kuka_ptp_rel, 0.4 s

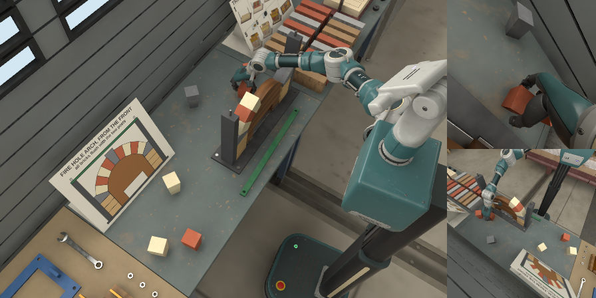R joints 56 50 -78 49 76 -40 -4, 611 -451 54, -21 -14 -97, 98 5 -21, 70, tips 15 4 125, 24 89 126, 6 90 125, -10 40 66, -21 39 60. Torso joints 882. Base. Camera 227 582 1369, 22 -46 -86, -90 -44 1

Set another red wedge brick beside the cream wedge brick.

PTP_REL {A1 0.00, A2 0.04, A3 -0.01, A4 0.07, A5 -0.03, A6 0.00, A7 0.05}
GRIP(39.4)
SET_thumb({thumb_x 0.1, thumb_y 13.6, thumb_z 0.0})
SET_index({index_x 0.0, index_y -8.1, index_z 0.0})
SET_middle({middle_x 0.0, middle_y -8.7, middle_z 0.1})
